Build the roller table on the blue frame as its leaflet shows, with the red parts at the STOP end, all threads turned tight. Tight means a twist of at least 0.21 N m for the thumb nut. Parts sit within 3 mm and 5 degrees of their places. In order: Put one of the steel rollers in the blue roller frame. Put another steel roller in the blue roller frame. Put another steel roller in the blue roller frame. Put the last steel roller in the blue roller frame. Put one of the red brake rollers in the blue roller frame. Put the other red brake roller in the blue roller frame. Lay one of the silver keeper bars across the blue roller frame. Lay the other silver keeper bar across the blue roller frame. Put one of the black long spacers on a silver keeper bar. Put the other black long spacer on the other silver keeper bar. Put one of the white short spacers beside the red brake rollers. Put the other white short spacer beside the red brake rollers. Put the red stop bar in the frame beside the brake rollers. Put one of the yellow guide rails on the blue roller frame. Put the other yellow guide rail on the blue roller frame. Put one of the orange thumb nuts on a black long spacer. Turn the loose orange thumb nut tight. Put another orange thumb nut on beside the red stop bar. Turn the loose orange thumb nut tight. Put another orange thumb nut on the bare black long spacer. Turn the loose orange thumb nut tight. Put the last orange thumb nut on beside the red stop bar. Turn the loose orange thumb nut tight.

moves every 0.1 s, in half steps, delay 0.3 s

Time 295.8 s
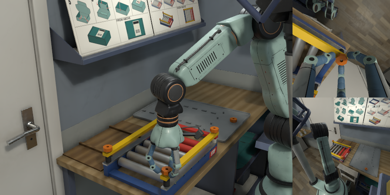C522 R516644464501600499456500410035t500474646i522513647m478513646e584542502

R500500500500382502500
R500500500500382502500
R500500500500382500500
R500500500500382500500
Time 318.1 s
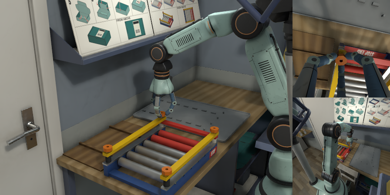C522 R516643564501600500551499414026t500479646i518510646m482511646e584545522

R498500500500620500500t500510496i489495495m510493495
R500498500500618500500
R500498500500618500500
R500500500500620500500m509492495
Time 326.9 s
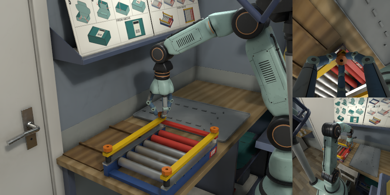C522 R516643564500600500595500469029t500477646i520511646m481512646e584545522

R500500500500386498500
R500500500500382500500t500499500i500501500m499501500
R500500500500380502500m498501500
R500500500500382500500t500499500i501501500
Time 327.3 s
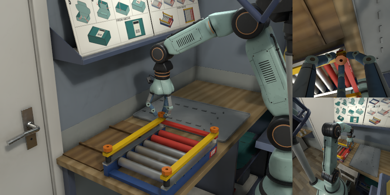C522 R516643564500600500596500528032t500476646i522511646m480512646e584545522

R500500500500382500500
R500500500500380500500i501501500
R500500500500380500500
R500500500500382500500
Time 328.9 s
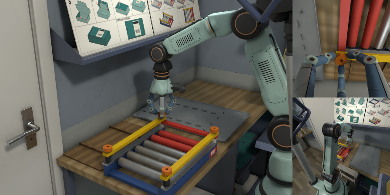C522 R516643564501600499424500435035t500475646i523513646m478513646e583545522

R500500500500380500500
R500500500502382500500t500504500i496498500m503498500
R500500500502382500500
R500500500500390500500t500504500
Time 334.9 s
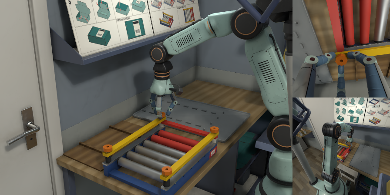C522 R516644564501600499412500453036t500474647i523513647m477513647e584545522

R500500500500382500500
R500500500500382500500
R500500500500382500500t500506500i495497500m505497500
R500500500502382500500
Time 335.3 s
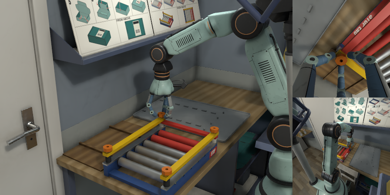C522 R516644564501600500470500405036t500474647i523513647m477513647e584545522

R500500500502388500500t500506500i495497500m505497500
R500500500500432500500t500502499i496498498m504498498
R500500500500474500500t500506497i492494496m508496496
Rt500508496i490493494m511495494
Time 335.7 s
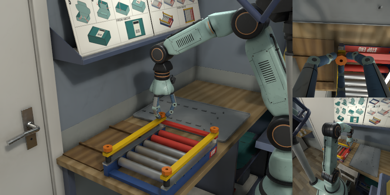C522 R516643564500600500562500422028t500478647i519512647m480510647e584545522

Rt500508496i490493495
R500498500500510500500t500511495i487491493m514493493
R500498500500550500500t500518491i479486487m522488487
R500498500500594500500t500521489i475484483m526485483
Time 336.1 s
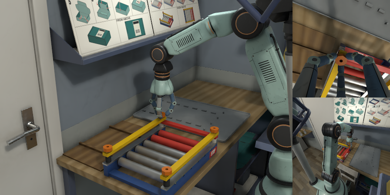C522 R516644564500600500571500429026t500479646i518511646m481510646e584545522

R500498500500614500500i474485483
R500498500500618500500
R500498500500618500500m524484484
R500498500500618500500
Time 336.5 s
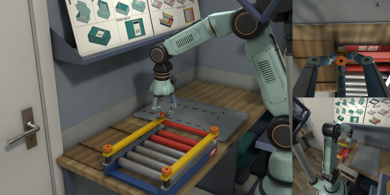C522 R516644564501600500520500402024t500480646i518510646m483511646e584545522

R500498500500620500500
R500498500500618502500
R502498500500618502500m523483484
R502498500500618500500
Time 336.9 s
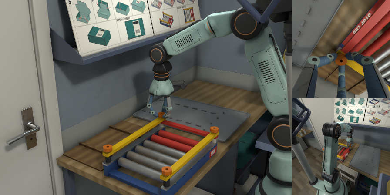C522 R516644564501600500436501423024t500480646i518510646m484511646e583545522

R500498500500620500500
R500498500500618500500
R502498500500618500500
R502498500500618500500
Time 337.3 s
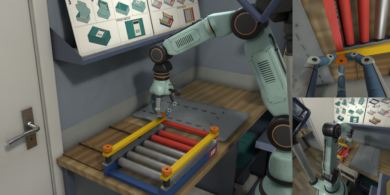C522 R516644564501600499400501502024t500480646i518510646m483511646e583545522

R502498500500618502500
R500498500500620502500m522482484
R500498498500618500500
R500498498500618500500
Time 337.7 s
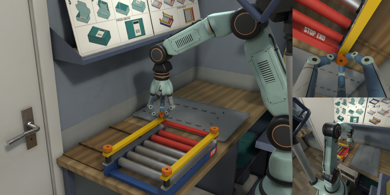C522 R516644564501600499430501571024t500480646i518510646m484511646e583545523

R500498498500618500500
R500498500500620500500i473487483m521480484
R498498500500620502500i471489483m519478484
R498498500502616502500i470491483m517476485
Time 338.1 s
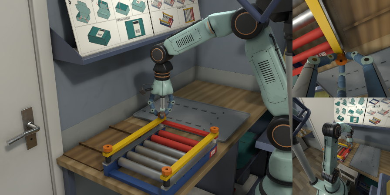C522 R516644564500600499522501598024t500480646i519508646m485512646e584545522

R498496500500588500500i469493483m515474485
R498496502500558500500
R500500500500492500500t501521489i467496483m512471485
Rt501521489i467497483m512470484
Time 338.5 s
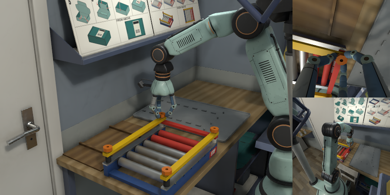C522 R517644563500600499584500554025t500480646i521504646m489515645e584545522

hold
Rt501521489i468496483m513470484
hold
Rt501517491i474495486m512475487
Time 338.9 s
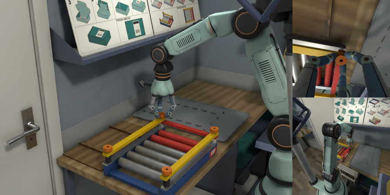C522 R516644563500600499582501557024t500480646i520506646m487514645e584545522

Rt500507497i490498496m506493496
Rt500499500i501500500m499501500
Rt500497500i503501500m497501500
Rt500495500i503503500m495501500
R500500500500502500500t500494500i503505500m492500500
Rt500496500i502506500m492499500
Ri501504500m494499501
Ri500502500m497499501
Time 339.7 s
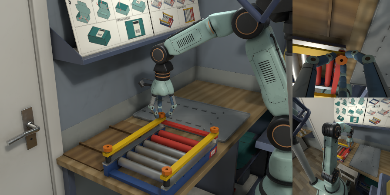C522 R517644563500600499582501557031t500476646i523508646m484516646e584545522

R500492500
R500482500t500494500i504504500m495502500
R504476500t500487500i511507500m489506500
R508474500
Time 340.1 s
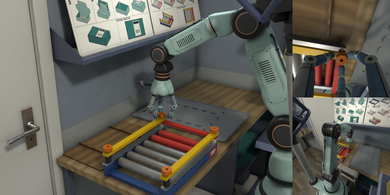C522 R516644563500600499583501556039t500473646i525513646m477515646e584545522

R520472499m492504500
R536472496i503502500
R556464495
R572454492
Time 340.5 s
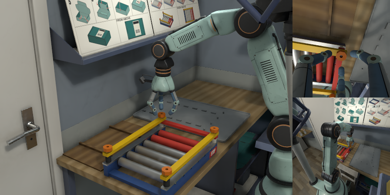C522 R517639563500600499583501556058t500462646i532518646m469519647e586544521

R578450491500500498500
R574454492
R562462494
R548470495
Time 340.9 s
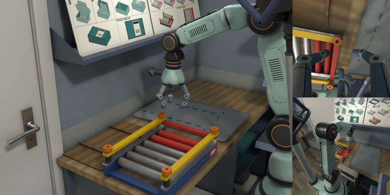C522 R531630562499600500583501556065t500460646i535520646m465520647e600538513

R532480498
R520488499
R510494499
hold
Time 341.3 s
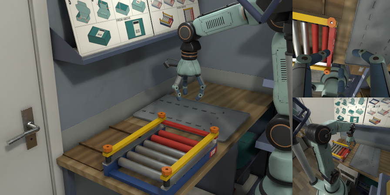C522 R543622561499600500583501556065t500460646i535520646m465520647e608537506

R500500500
hold
hold
hold
